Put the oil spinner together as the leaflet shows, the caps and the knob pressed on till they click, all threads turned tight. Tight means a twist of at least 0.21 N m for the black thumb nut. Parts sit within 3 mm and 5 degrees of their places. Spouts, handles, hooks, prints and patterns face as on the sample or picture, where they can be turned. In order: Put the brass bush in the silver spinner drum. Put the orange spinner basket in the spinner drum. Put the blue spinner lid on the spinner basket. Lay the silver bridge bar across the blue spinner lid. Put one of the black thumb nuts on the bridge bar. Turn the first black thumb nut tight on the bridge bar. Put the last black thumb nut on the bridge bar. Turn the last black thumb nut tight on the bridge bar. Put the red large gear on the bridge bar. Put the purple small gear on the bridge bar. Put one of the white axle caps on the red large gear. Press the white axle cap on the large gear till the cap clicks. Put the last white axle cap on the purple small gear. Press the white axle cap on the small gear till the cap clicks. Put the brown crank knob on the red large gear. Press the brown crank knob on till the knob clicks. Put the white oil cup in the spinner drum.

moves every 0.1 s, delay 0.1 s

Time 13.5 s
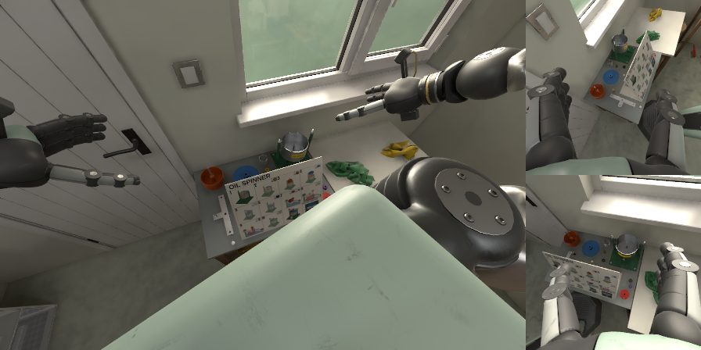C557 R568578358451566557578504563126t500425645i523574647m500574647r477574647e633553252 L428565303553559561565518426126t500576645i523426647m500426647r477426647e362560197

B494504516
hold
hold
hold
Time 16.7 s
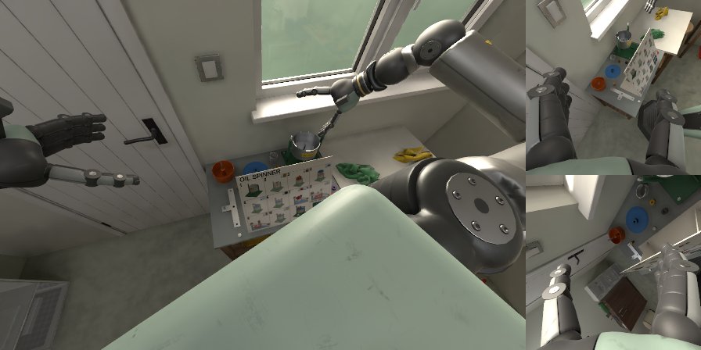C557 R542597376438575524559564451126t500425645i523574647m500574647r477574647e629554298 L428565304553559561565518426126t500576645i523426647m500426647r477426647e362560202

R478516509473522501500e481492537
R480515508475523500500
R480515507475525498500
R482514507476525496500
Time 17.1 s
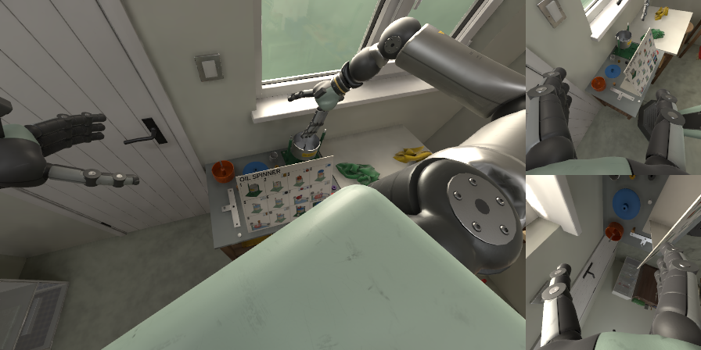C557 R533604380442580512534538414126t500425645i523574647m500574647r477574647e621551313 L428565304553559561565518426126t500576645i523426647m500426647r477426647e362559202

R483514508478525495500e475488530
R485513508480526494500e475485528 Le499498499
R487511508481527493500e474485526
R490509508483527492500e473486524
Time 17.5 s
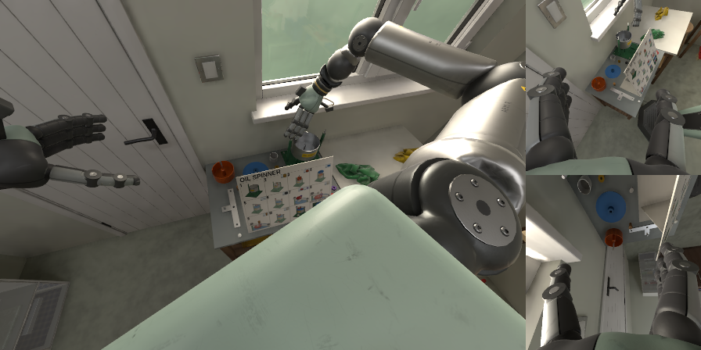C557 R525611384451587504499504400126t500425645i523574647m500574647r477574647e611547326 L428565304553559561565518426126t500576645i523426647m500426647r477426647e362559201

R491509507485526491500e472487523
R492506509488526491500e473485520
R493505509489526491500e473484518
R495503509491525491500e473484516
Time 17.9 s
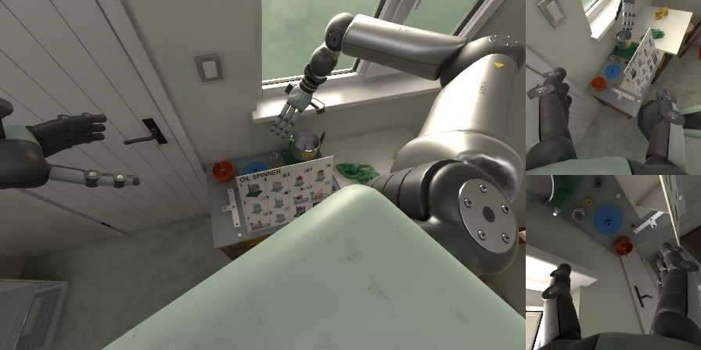C557 R522616388463593500460484410126t500425645i523574647m500574647r477574647e600540335 L428565303553559561565518426126t500576645i523426647m500426647r477426647e362559201

R496502508493524492500e474487514
R497501509495523492500e476488512
R498500509496521492500e478488510
R499499508497520493500e478488509
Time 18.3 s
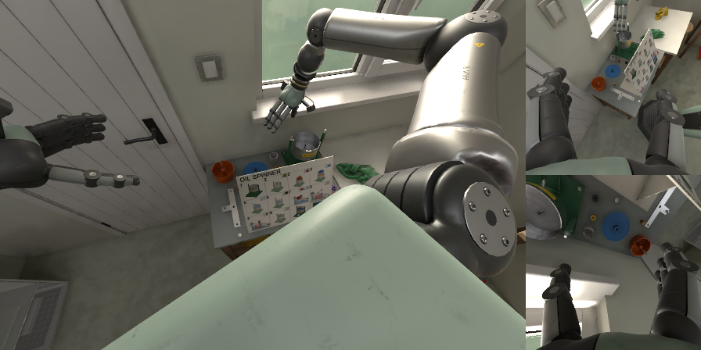C557 R520617393476597501426482435126t500425645i523574647m500574647r477574647e588533342 L428565303553559561565518426126t500576645i523426647m500426647r477426647e362559201

R499497508498519494500e480489507
R500497507499517494500e481490506
R500497507500515495500e483491505
R500497506500512496500e484493505
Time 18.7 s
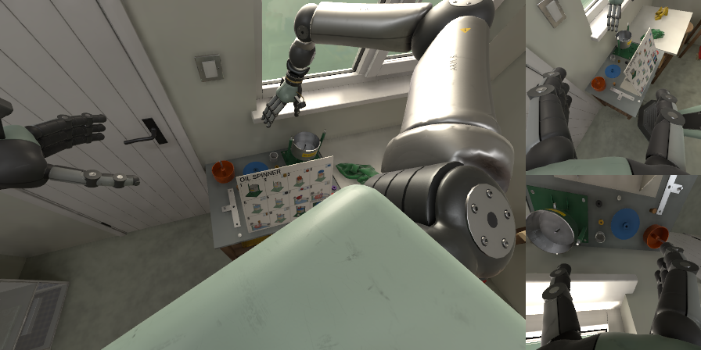C557 R520616397486599503410488459126t500425645i523574647m500574647r477574647e581529344 L428565303553559561565518426126t500576645i523426647m500426647r477426647e362559201

R501496504500510497500e487495504
R501497503500508497500e489496503
R501498502501506498500
R500498501501504499500
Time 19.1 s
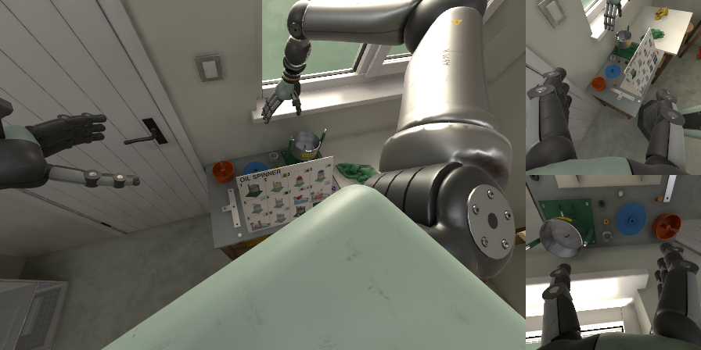C557 R520616400491599504404492472126t500425645i523574647m500574647r477574647e577527345 L428565303553559561565518426126t500576645i523426647m500426647r477426647e362559201

hold
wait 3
R500499498
R500498497
hold
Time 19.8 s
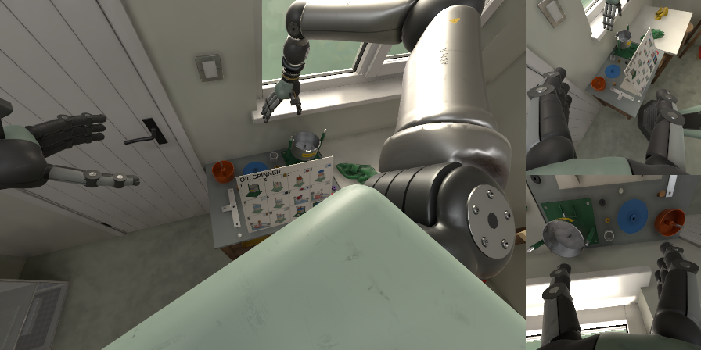C557 R520615400491600505404493475126t500425645i523574647m500574647r477574647e577527345 L428565303553559561565518426126t500576645i523426647m500426647r477426647e362559201

hold
hold
R501511497t500502500i500498500m500498500r500498500
R502523495t500506500i500494500m500494500r500494500
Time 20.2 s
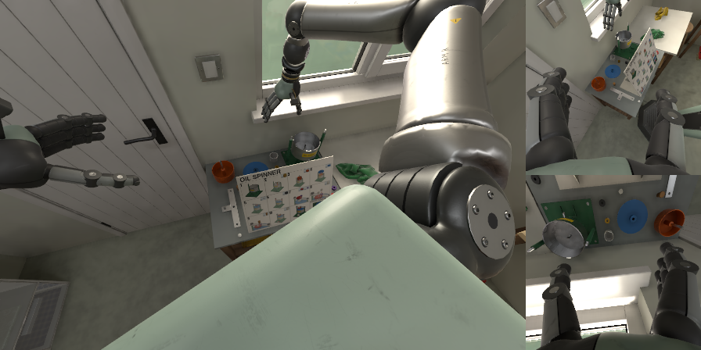C557 R520617400491599505404493475126t500425645i523573647m500573647r477573647e578528345 L428565303553559561565518426126t500576645i523426647m500426647r477426647e362559201

R502536493t500509500i500491500m500491500r500491500
R500543492t500510500i500490500m500490500r500490500
R499551489t500510500i500490500m500490500r500490500e499529506
R498553487t500508500i500490500m500490500r500490500e497533506
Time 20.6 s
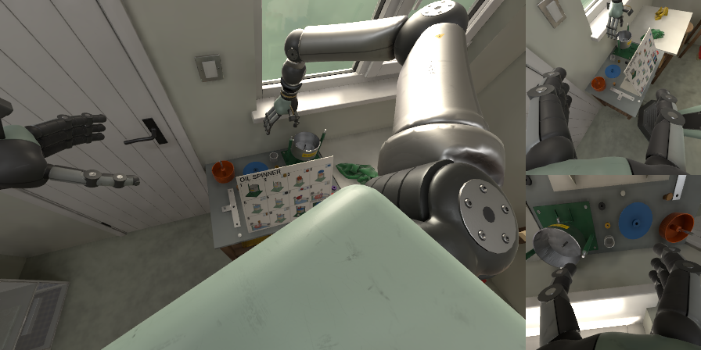C557 R520633397492600505404493475111t500435646i523563647m500563647r477563647e578533346 L428565303553559561565518426126t500576645i523426647m500426647r477426647e362559201

R497555489500500500500t500506499i500489499m500489499r500489499e494531506
R496555493t500506499i500489499m500489499r500489499e488528507
R498556499t500506500i500489500m500489500r500489500e482528507
R502555505t500508499i500489500m500489500r500489500e479528507
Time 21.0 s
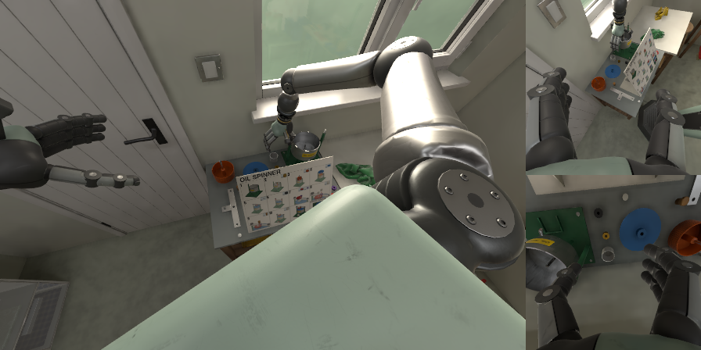C557 R519657394492600504403493475090t500442645i523550646m500550646r477550646e576547349 L428565303553559561565518426126t500576645i523426647m500426647r477426647e362559201

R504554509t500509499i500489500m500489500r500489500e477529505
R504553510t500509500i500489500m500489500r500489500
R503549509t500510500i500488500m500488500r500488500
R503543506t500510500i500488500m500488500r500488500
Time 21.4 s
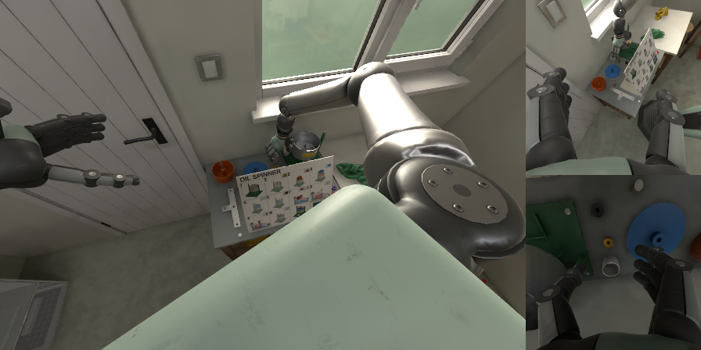C557 R520684398492600504403493475066t500452645i523535646m500535646r477535646e564563351 L428565303553559561565518426126t500576645i523426647m500426647r477426647e362559201

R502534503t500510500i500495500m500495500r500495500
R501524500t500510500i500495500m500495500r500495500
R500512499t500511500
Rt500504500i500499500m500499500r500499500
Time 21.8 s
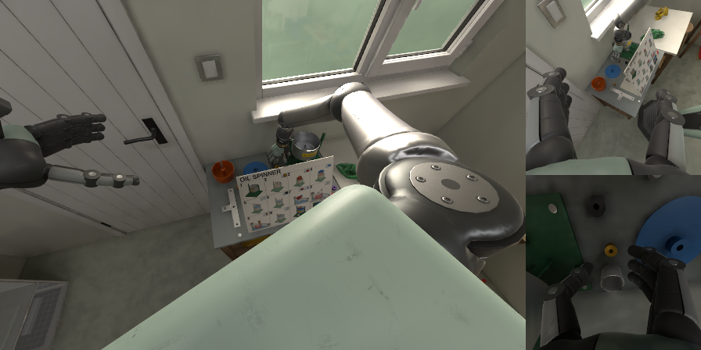C557 R520695399492600504404493475047t500463645i523528646m500528646r477528646e559571350 L428565303553559561565518426126t500576645i523426647m500426647r477426647e363559201

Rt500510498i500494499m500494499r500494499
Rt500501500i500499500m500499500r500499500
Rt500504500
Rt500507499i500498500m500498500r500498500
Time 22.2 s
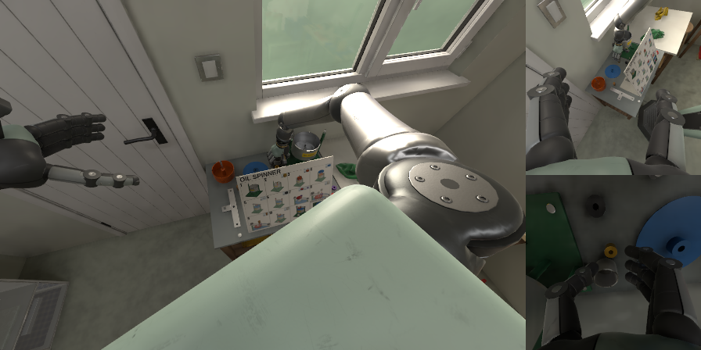C557 R520695399492600505404493475039t500469644i523525646m500525646r477525646e559571350 L428565303553559561565518426126t500576645i523426647m500426647r477426647e362559201

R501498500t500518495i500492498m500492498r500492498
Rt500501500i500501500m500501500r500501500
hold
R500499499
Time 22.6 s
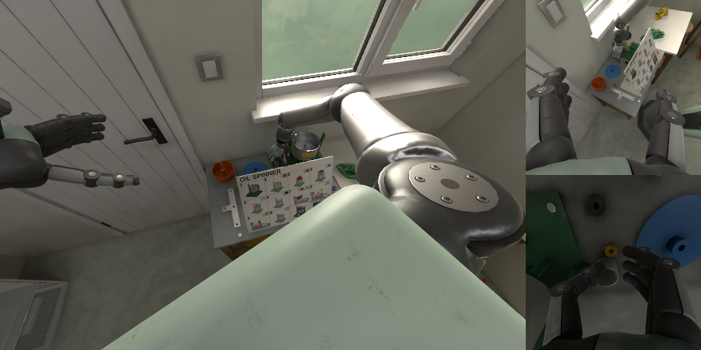C557 R521695400492600505404493475028t500477643i523523646m500523646r477523646e559571350 L428565303553559561565518426126t500576645i523426647m500426647r477426647e362559201

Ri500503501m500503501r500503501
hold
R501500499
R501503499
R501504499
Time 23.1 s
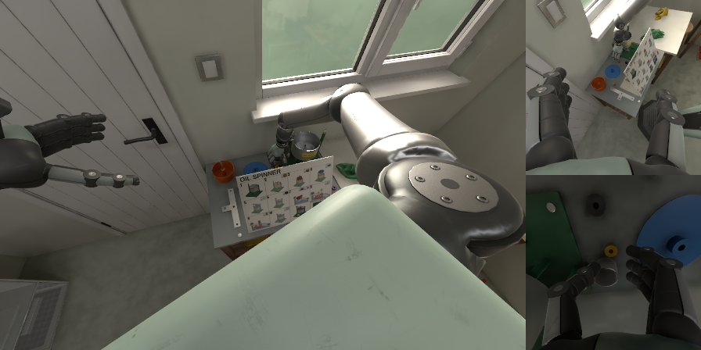C557 R521695400492600505404493475038t500471644i523527647m500527647r477527647e558571350 L428565303553559561565518426126t500576645i523426647m500426647r477426647e363559201

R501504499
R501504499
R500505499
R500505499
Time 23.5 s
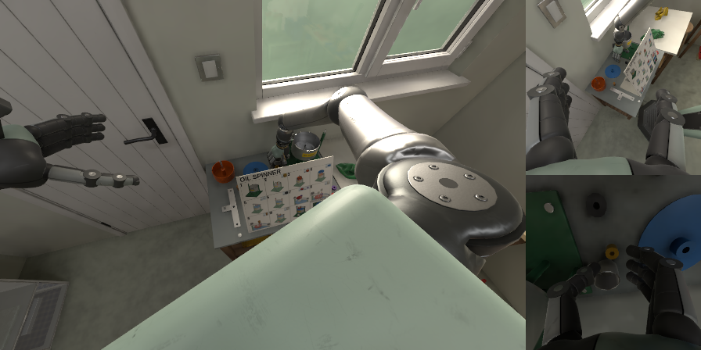C557 R521697400492600505404493475038t500471644i523527647m500527647r477527647e557573350 L428565303553559561565518426126t500576645i523426647m500426647r477426647e362559201

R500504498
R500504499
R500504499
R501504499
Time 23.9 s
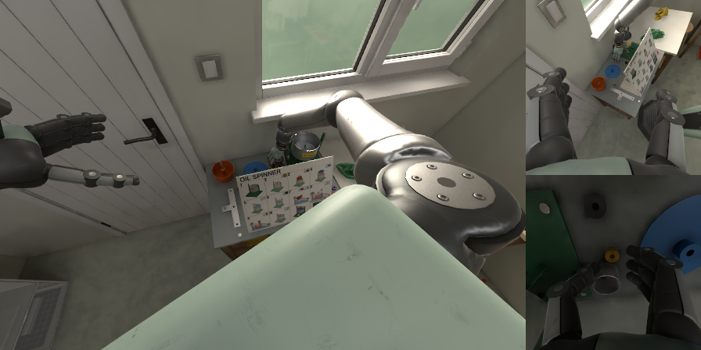C557 R521700400492600505404493475038t500471644i523527647m500527647r477527647e556576349 L428565303553559561565518426126t500576645i523426647m500426647r477426647e362559201

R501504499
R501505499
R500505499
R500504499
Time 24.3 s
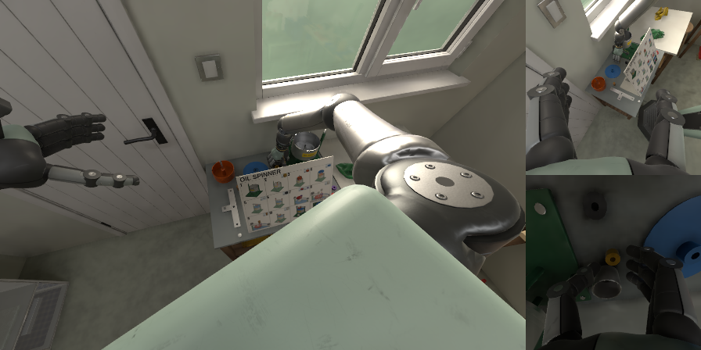C557 R521702400492600505404493475038t500471644i523527647m500527647r477527647e555577349 L428565303553559561565518426126t500576645i523426647m500426647r477426647e362559201

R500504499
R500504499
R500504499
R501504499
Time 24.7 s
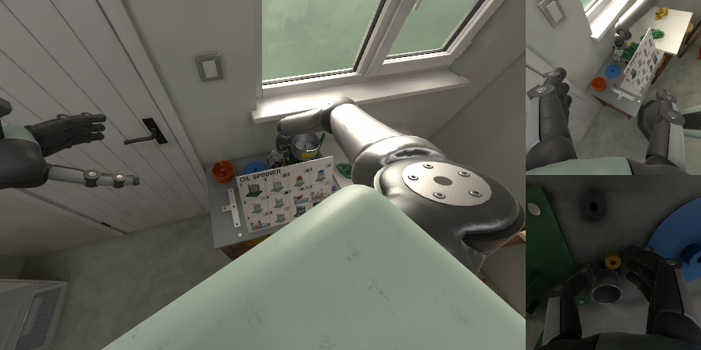C557 R521705400492600505404493475038t500471644i523527647m500527647r477527647e553579348 L428565303553559561565518426126t500576645i523426647m500426647r477426647e363559201

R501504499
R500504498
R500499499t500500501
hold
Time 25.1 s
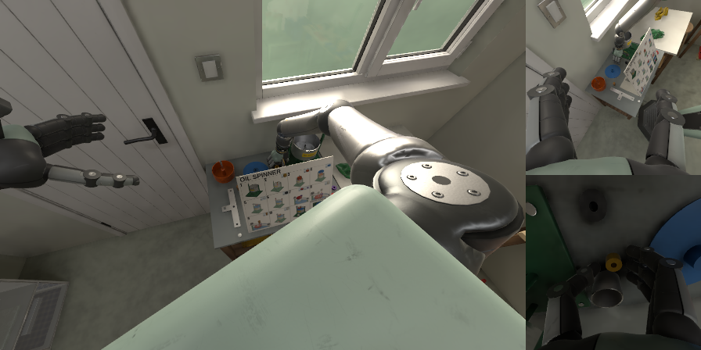C557 R521706400492600505403493475038t500471644i523527647m500527647r477527647e552581348 L428565303553559561565518426126t500576645i523426647m500426647r477426647e362559201

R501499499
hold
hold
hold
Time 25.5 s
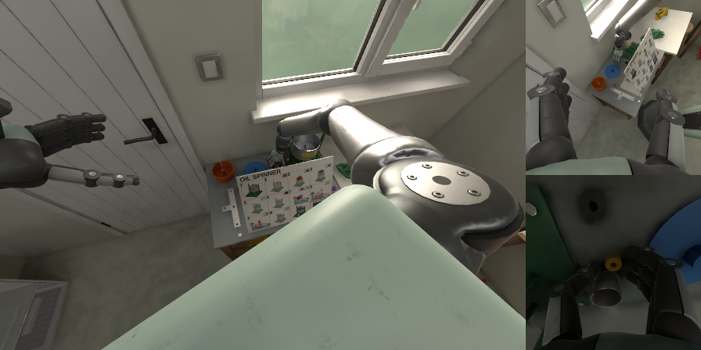C557 R521706400492600505404493475038t500472645i523527647m500527647r477527647e553580348 L428565303553559561565518426126t500576645i523426647m500426647r477426647e363559201

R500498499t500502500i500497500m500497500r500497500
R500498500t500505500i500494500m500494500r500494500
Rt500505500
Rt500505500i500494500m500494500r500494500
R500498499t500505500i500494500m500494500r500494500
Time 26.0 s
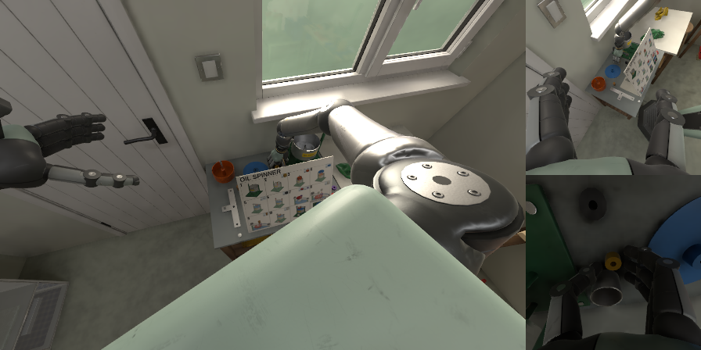C557 R521706400492600505404493475030t500475645i523523647m500523647r477523647e553580348 L428565303553559561565518426126t500576645i523426647m500426647r477426647e363559201

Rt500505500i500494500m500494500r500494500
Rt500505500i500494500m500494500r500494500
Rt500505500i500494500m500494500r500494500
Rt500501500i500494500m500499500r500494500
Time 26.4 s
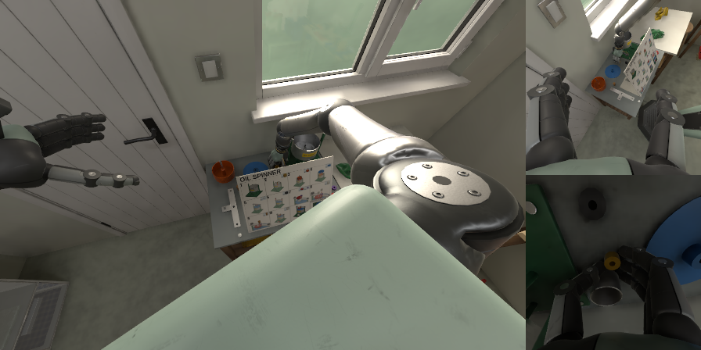C557 R521705400492600505404493475019t500480645i523516647m500517647r477516647e553580348 L428565303553559561565518426126t500576645i523426647m500426647r477426647e363559201

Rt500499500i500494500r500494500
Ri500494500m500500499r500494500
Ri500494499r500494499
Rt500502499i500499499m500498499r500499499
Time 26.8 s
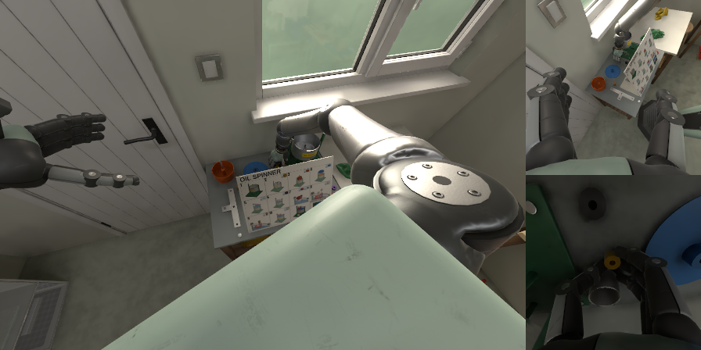C557 R521705400492600505404493475018t500480645i523509647m500516647r477509647e553580348 L428565303553559561565518426126t500576645i523426647m500426647r477426647e363559201

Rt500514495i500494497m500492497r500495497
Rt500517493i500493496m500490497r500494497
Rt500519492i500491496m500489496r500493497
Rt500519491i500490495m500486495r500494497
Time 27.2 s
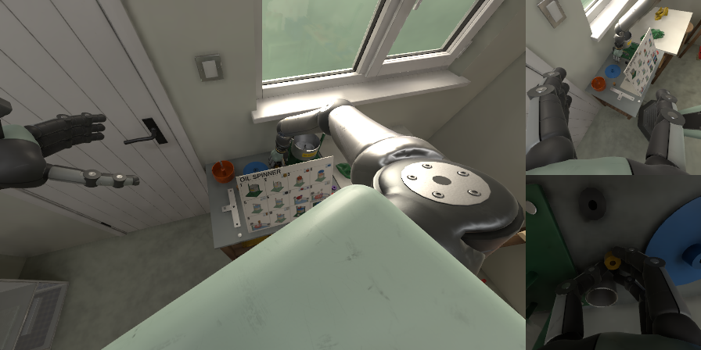C557 R521705400492600505404493475014t500484644i523507646m500515647r477503644e553580348 L428565303553559561565518426126t500576645i523426647m500426647r477426647e363559201

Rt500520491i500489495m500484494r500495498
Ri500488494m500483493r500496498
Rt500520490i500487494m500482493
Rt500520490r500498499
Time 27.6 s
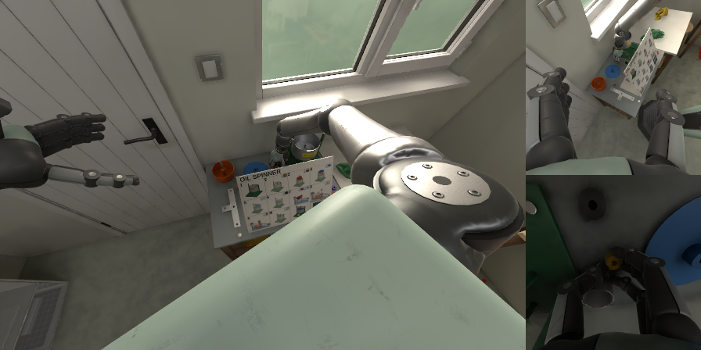C557 R521705400492600505404493475013t500486643i523507646m500516647r477497642e553580348 L428565303553559561565518426126t500576645i523426647m500426647r477426647e363559201

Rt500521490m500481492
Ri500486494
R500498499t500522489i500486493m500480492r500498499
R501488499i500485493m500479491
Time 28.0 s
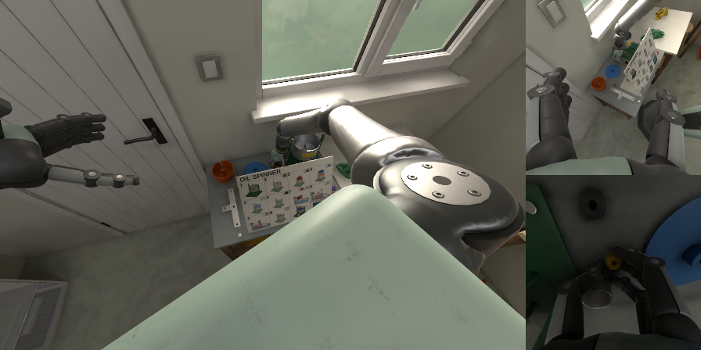C557 R521705400492600505404493475013t500486643i523507646m500516647r477496641e553580348 L428565303553559561565518426126t500576645i523426647m500426647r477426647e362559201

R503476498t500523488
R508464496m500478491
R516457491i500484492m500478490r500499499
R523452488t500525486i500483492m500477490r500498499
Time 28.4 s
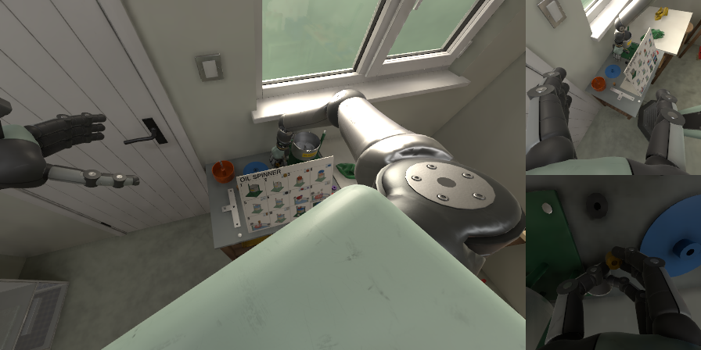C557 R523694399492600505404493475012t500486643i523507646m500516647r477495640e565569349 L428565303553559561565518426126t500576645i523426647m500426647r477426647e363559200

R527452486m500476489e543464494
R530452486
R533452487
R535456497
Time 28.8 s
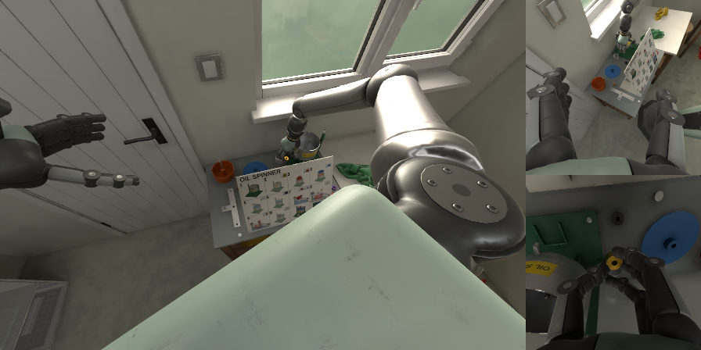C557 R533676394491599506404493475012t500487643i523507646m500516647r477493640e580557347 L428565303553559561565518426126t500576645i523426647m500426647r477426647e362559201

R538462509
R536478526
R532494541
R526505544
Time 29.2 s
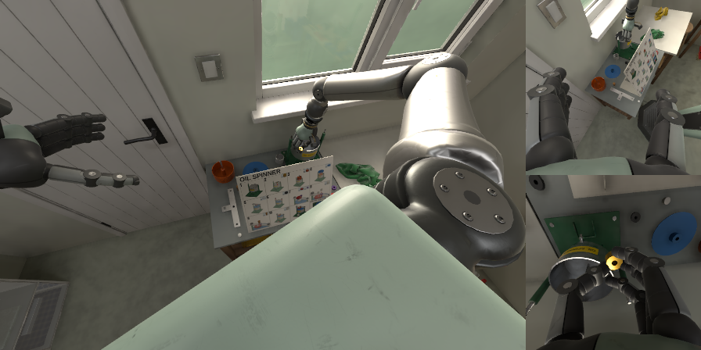C557 R548661399491599505404493475012t500487643i523507646m500516647r477493639e591551342 L428565304553559561565518426126t500576645i523426647m500426647r477426647e362559201

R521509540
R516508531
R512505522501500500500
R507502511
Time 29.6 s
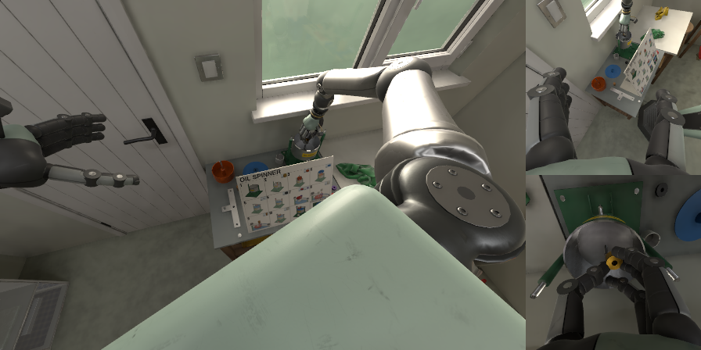C557 R558665415491600504404493474012t500487643i523507646m500516647r477493639e579556347 L428565303553559561565518426126t500576645i523426647m500426647r477426647e362559200

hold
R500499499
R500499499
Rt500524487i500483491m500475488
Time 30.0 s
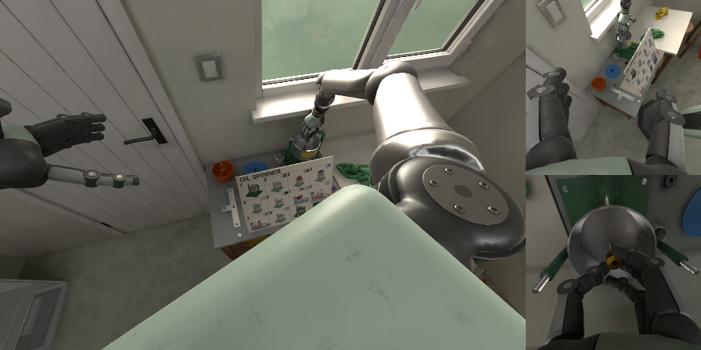C557 R560665419491599505404493474012t500487643i523507646m500516647r477493639e576558348 L428565303553559561565518426126t500576645i523426647m500426647r477426647e362559201

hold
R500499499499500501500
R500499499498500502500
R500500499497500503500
